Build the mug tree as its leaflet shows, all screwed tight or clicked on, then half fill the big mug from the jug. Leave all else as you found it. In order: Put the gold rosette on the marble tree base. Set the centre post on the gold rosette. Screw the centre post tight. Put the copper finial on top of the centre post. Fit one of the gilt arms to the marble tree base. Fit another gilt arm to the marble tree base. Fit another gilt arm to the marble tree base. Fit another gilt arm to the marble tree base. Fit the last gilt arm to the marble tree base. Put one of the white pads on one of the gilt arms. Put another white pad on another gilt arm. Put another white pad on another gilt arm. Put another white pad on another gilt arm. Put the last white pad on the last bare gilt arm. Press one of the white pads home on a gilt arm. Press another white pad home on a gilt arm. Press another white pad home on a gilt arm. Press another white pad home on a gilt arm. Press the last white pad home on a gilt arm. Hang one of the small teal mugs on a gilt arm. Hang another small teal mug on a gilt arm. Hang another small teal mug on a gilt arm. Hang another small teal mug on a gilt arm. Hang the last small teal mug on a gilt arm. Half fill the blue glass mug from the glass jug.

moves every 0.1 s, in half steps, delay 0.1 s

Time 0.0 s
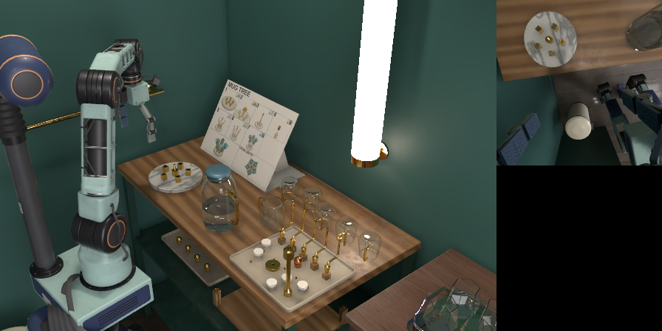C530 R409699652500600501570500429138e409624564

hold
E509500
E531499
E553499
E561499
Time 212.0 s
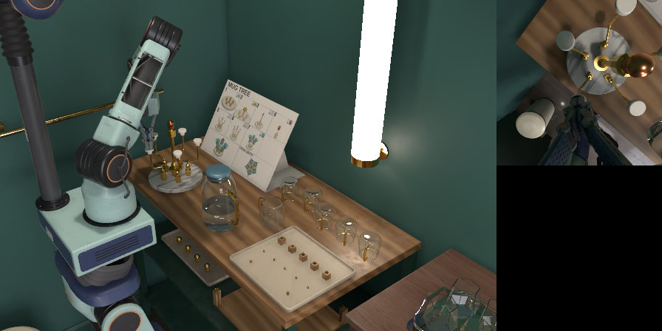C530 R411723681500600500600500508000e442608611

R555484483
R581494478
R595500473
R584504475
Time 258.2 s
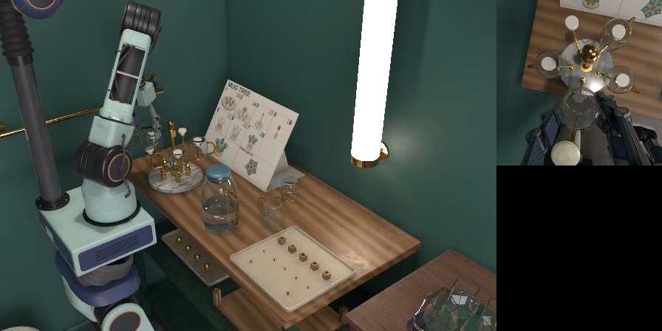C530 R411710680508599515591499458066e432595600

hold
R500502500
R500512500503502500500
R498524499506504499500
R499544502
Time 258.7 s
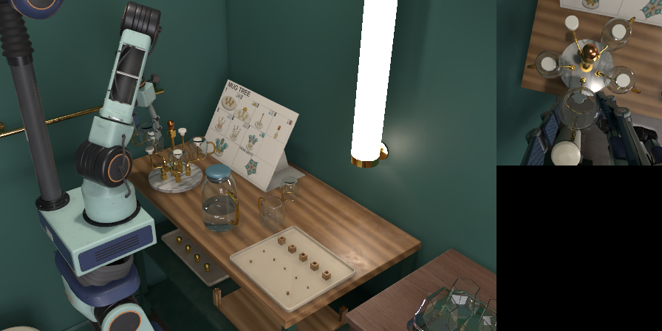C530 R411711680508598516590499457066e431595600

R500560503503502500500
R500568503
R500564500
R500550500
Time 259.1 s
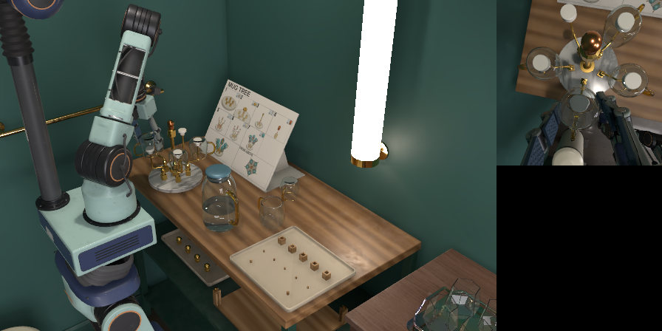C530 R411723681509598518590500456066e431599606

R502534501
R502520501
R500512500e508510509
R500506500e508506506
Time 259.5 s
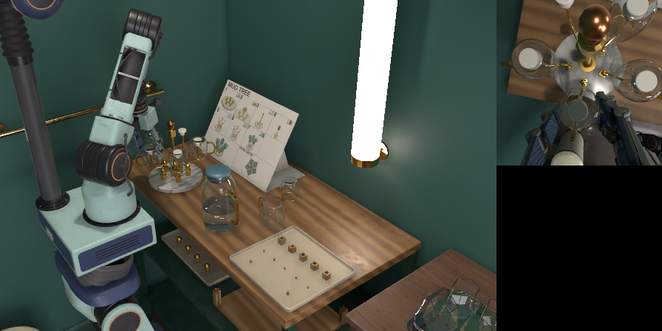C530 R411732681509598518590500456066e430602611

Re503502502
hold
hold
R503504500500500500520
hold
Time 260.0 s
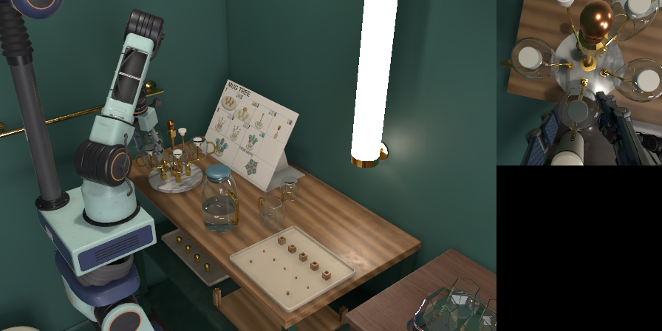C530 R411732681509598518590500456066e431603611

hold
hold
hold
hold
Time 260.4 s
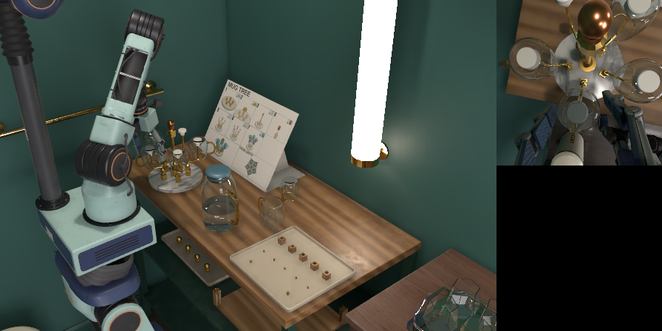C530 R411732681509598518590500456086e431603611

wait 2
R500488500
R500472500
R500452500
R503434500
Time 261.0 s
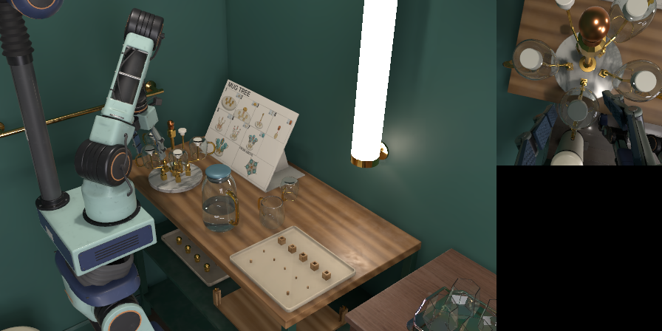C530 R411728681509598518590500456086e431600608

R522434497497496500500
R546442495496490499500
R580456490494484501500
R604468485493480500500
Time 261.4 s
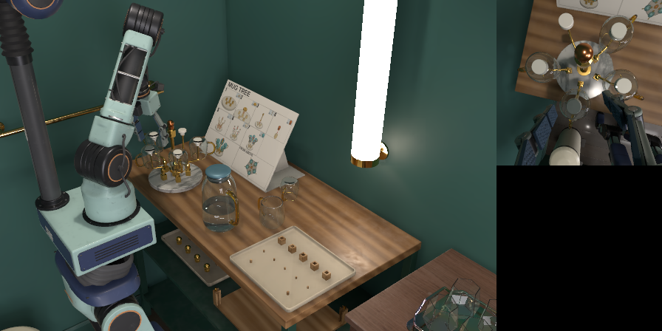C530 R416716680509598517591499459086e434596601

R620480482493476500500
R624490480493474500500
R626498479493474500500e565520469
R627502480494474498500e568526473
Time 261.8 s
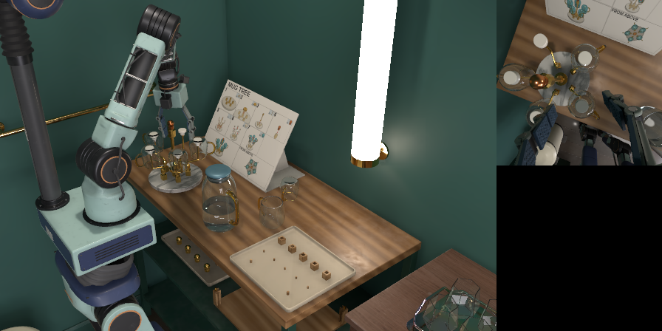C530 R444711676506599513597497478086e450598591

R629508481494474498500
R626514482493474500500
R624522480493474500500
R623526482494476498500
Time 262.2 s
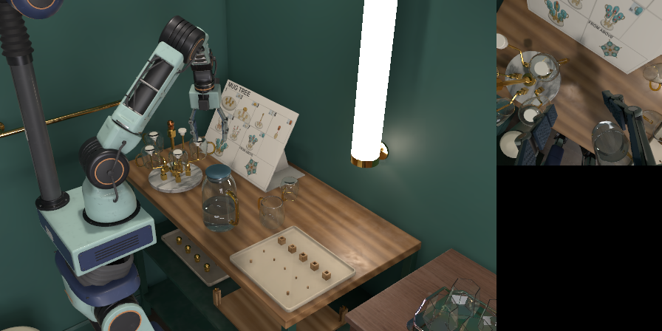C530 R472713672504600509600497497086e464606587

R623530482496476499500
R620534482496474499500
R620540482496474499500e557570500
R618546483494476501500
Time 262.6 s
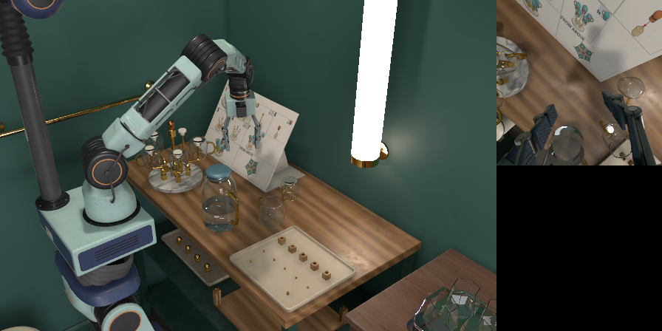C530 R499720668502600505599497517086e476619586

R618552483494478501500
R609554484496478499500
R594558488497480498500
R573556492498484499500
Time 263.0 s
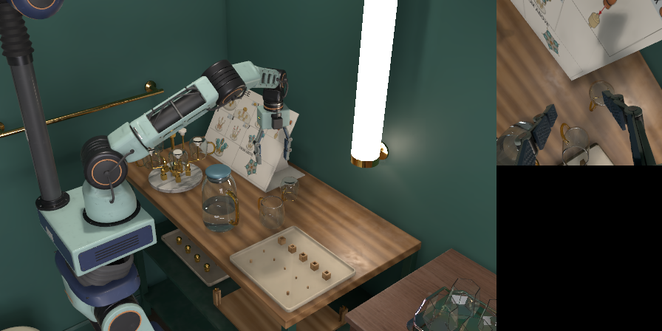C530 R521730664500600501595500531086e484633589

R548548496498490499500
R527538498500494497500
R510526500
R502516501
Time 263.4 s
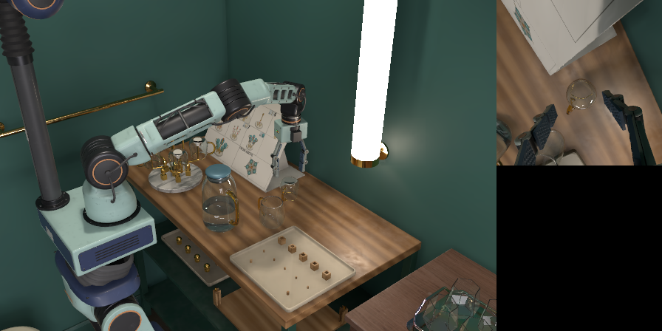C530 R533740663499600500592501539086e487645593

R499508502
hold
hold
hold
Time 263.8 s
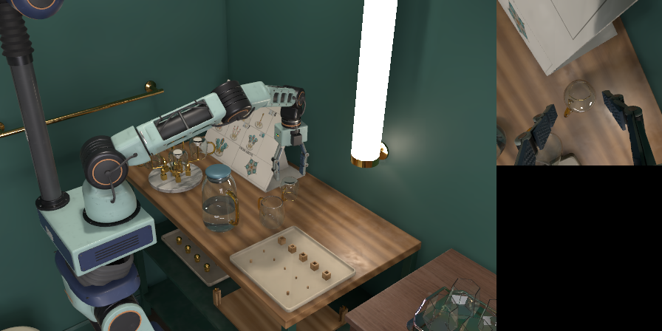C530 R533743663500600500592500540086e487646593

hold
R502510501
R502522501
R502536501
R502544501
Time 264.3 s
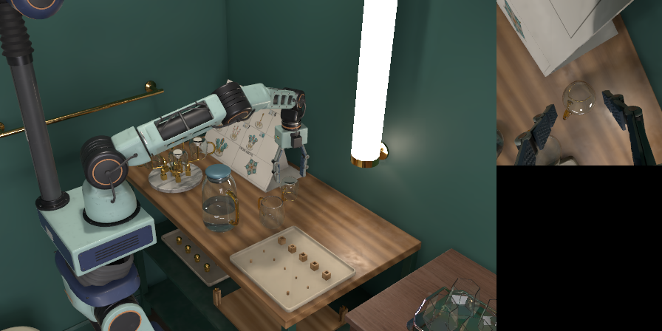C530 R533747663500600500592500540086e487649594

R500544503
R502538501
R500526500
R500514500
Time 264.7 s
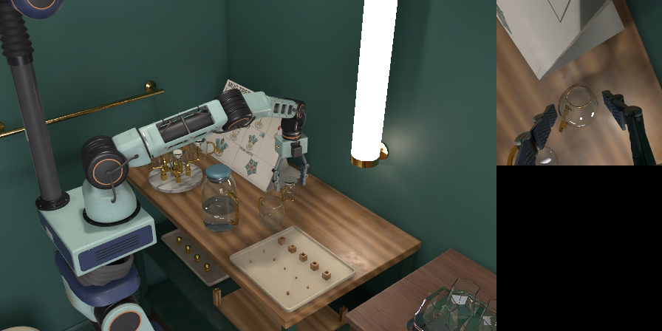C530 R533755663500600500592500540086e487654595

R500506500
hold
R500500500500500500474
hold
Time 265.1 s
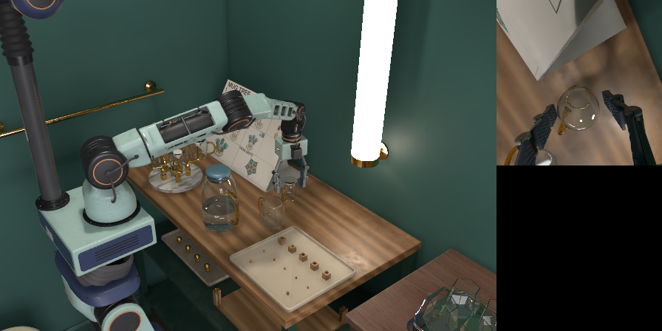C530 R533756663500600500592500539084e487654595

hold
hold
hold
hold
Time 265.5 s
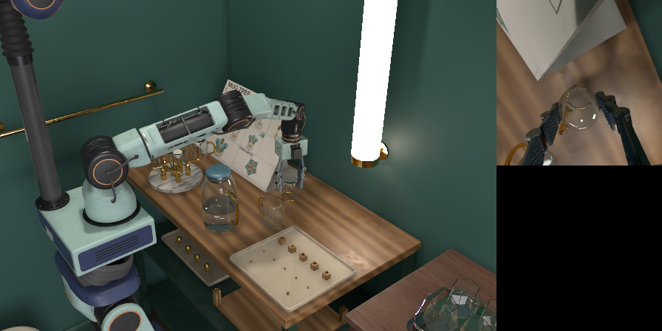C530 R533756663500600500592500540065e487654595

R500500500500500500492
hold
hold
hold
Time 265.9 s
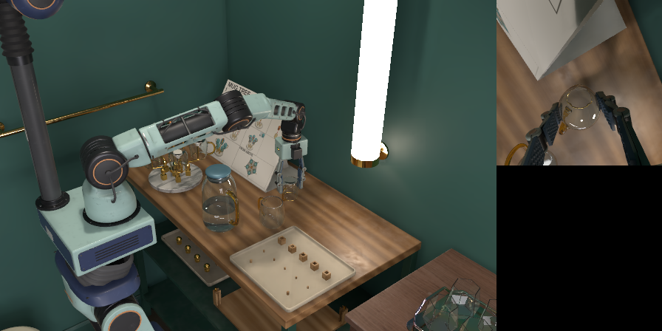C530 R533756663500600500592500540065e487654595

hold
R500488500e503498492
R500472500
R500444500
R496420502500504500500
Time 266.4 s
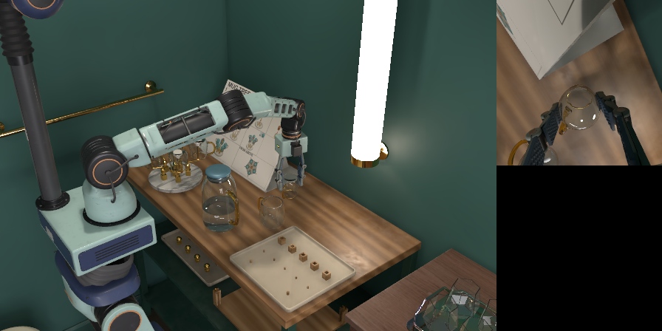C530 R533752663500600500592500540065e488653594

R491402506500508500500
R485396506499512502500
R479394512499518502500
R472394517499524502500
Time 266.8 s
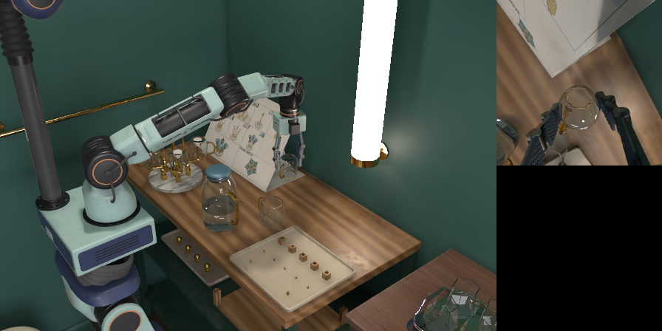C530 R530727665500600500595500531065e484638593

R460396523499534502500e471448506
R451396529500544500500e468448509
R437402535498554499500e461448519
R426408542497564500500
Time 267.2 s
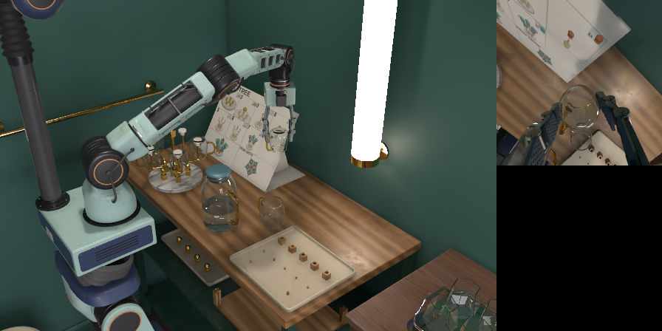C530 R522708670500600500600500504065e479629594

R418418546497570500500
R415430547497574500500
R415442547500576500500
R417452548500576500500
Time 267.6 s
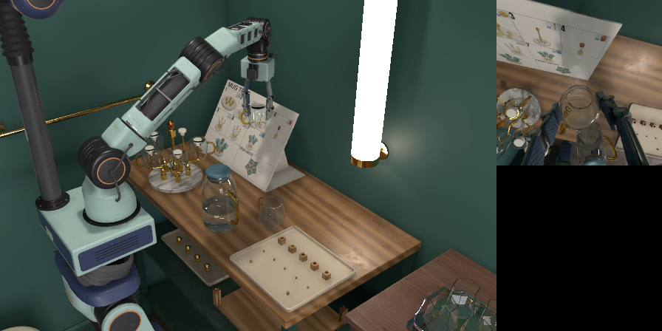C530 R501689681500600499584499446065e466617601

R415460547498574499500
R416468549498574499500
R414476548498576499500e459498535
R414486548500576500500
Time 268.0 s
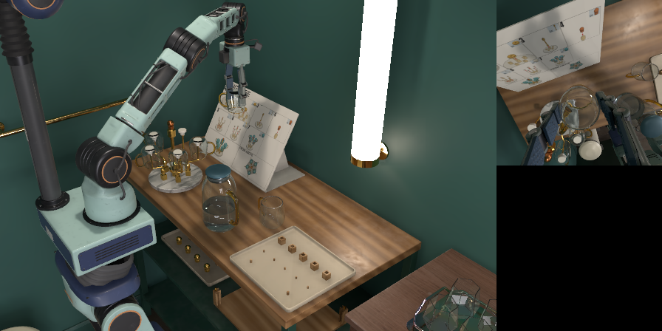C530 R485682690500600498549498413065e457615607

R417494548500576500500
R414500548498576499500
R414510548498576499500
R414520548498576499500
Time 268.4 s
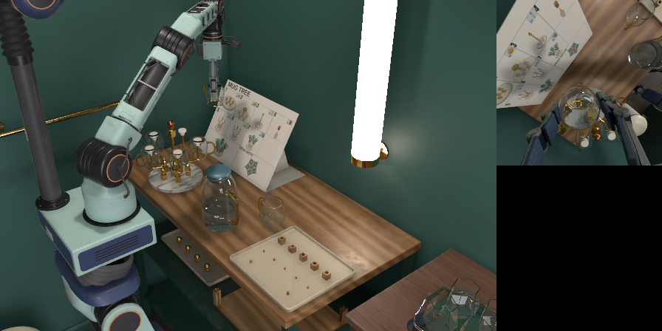C530 R464682702499600497487497401065e445617618

R415526547500576497500
R414534548500576497500
R418548546500572497500
R425562544498568499500
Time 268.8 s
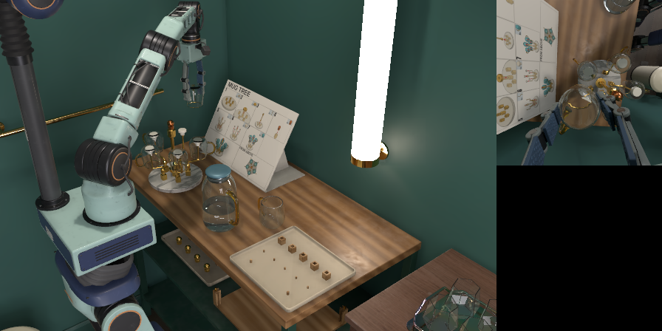C530 R447688711500600497441497419065e437621625

R442570534500554500500
R460572523501536498500
R480562510501520498500
R491548506e506514505
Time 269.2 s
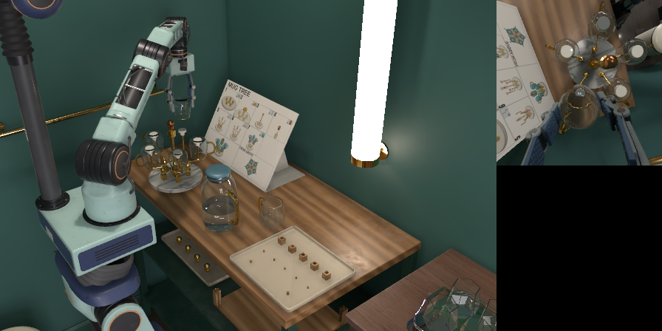C530 R436705717500600496416498446065e429630632

R499530502502502501500
R501518498
R500508500
R500502500
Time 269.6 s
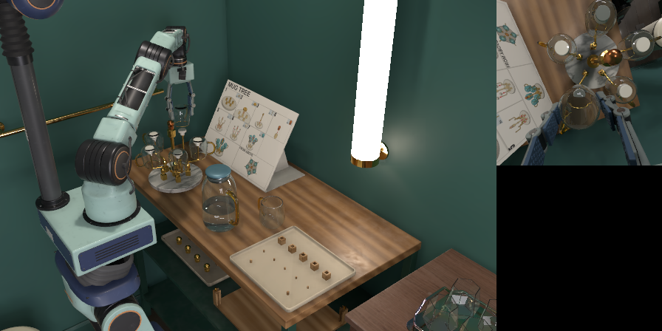C530 R435710718499600497416498446065e431631633

hold
hold
R502508497498502499500
R504524495496504499500
R501546496496504499500
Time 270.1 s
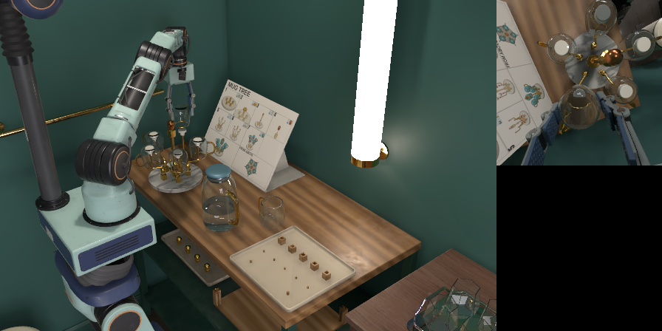C530 R436711717499600496415497447065e431632633

R501560496
R501568496
R501564498
R500550500
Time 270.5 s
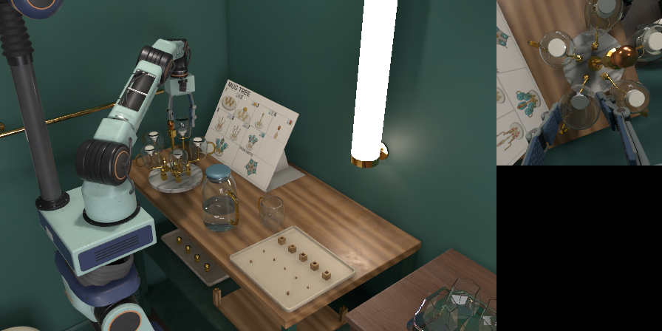C530 R436723716500600494414497448065e431635634

R498532499
R498518499
R501512498
R501508498
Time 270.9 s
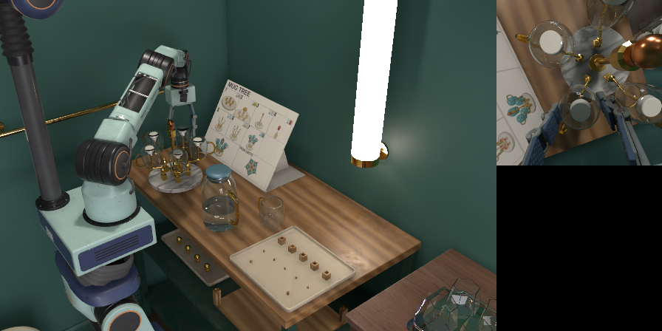C530 R436731716500600495414497448065e432638635

hold
hold
R500502500498500499521
hold
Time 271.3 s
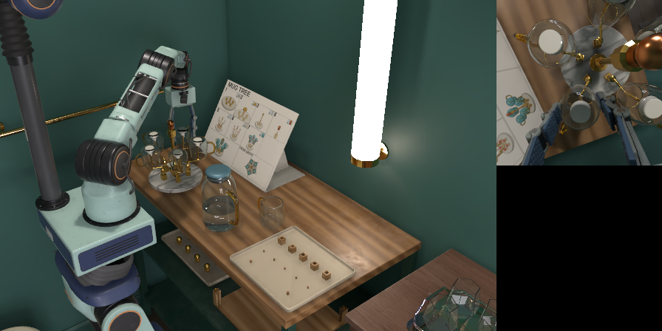C530 R436732716500600495414497448065e431638635

hold
R500500500
hold
hold
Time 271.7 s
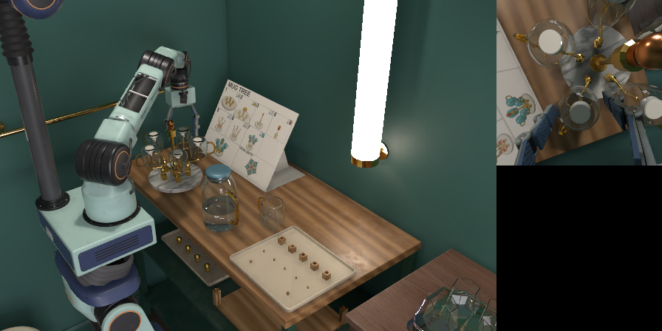C530 R436732716500600494414497448086e431639636

hold
hold
R500488500
R500472500
R500446500
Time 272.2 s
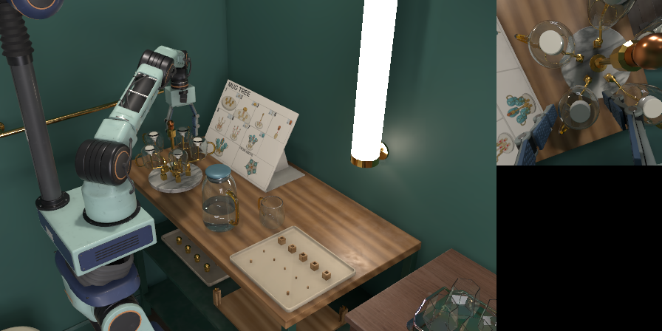C530 R436729716500600494414497448086e431637635

R500424500500500500540
R501406496500498500540
R502400491500494500540e503460480
R504396481502490501539
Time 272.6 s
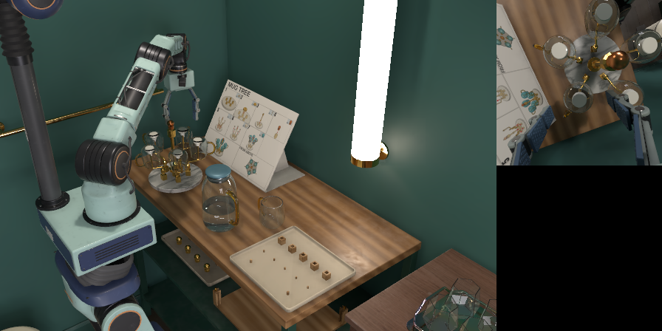C530 R436710715501600495415498447110e431629632

R508400469500482503500
R512410447500470503500
R517426428502458501500
R522452407503446502500
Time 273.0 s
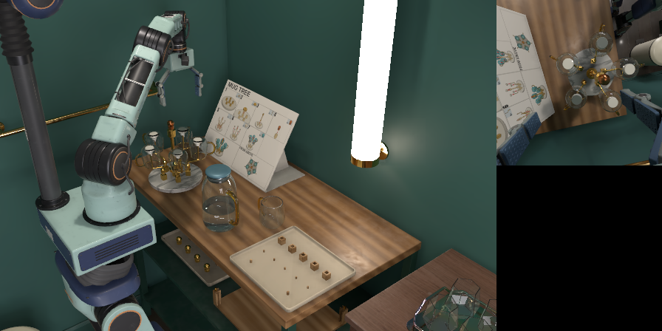C530 R438692707500600496426498433136e433617624

R523478395503440502500
R523498402503444502500
R518508419502454501500e517456428
R513518442499466502500
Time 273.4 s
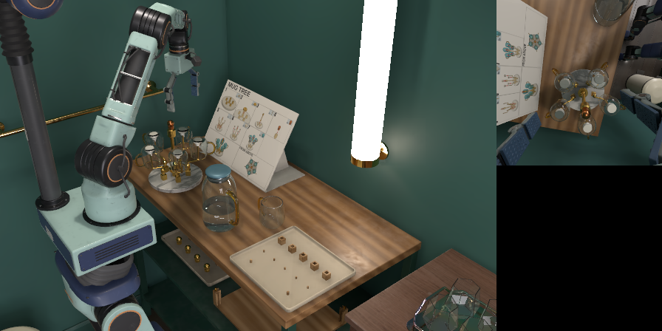C530 R443689684500600500463501407136e438596599

R509522464499480502500
R504520485499490502500
R502514494
R501508498
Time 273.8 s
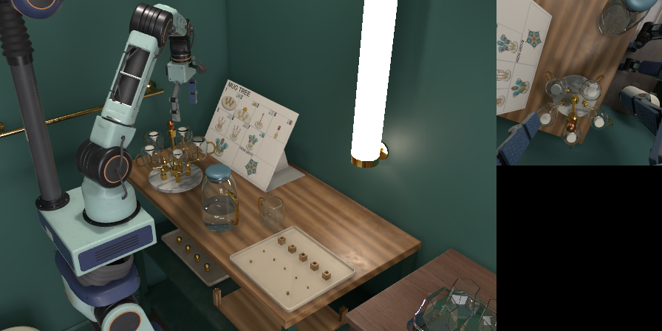C530 R445693679500600500473500404136e439595596

hold
hold
hold
B499499500
B495495500
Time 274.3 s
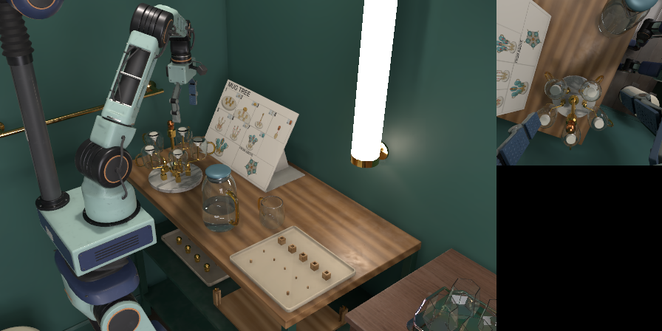C530 R445693679500600500473500404136e440595596

B491489500
B486483500
B482477500
B478473500
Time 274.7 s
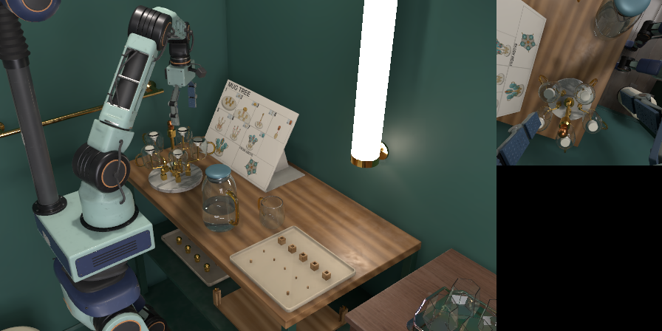C530 R444693672500600500473499404136e439595591

B475470500
B473467500
B471465499
B470464499
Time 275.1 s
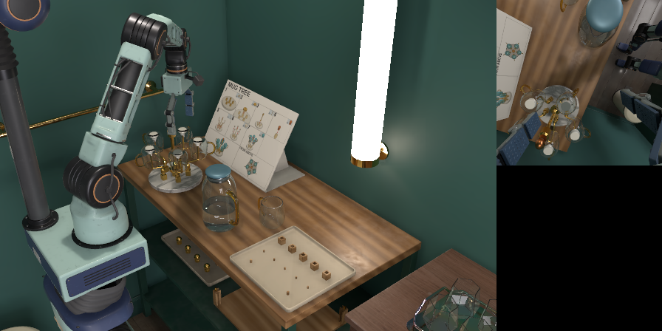C530 R444693652500600500473500404136e439595569

B470464500
B472466500
B474468500
B476471500
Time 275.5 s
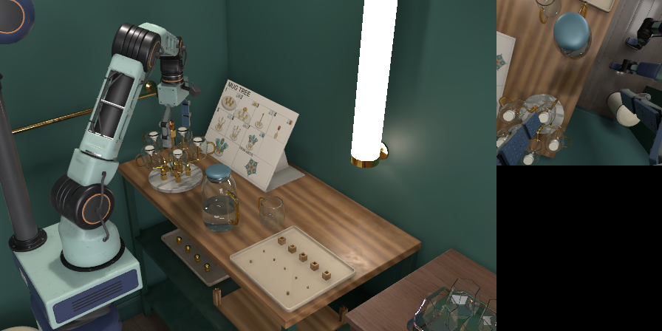C530 R443693632500600500473500404136e438595549

B478474500
B482479500
B487484500
B492490500
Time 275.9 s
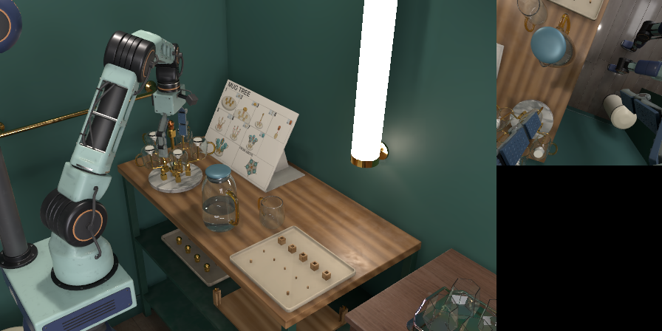C530 R442693620500600500473500404136e437595539

hold
hold
hold
hold
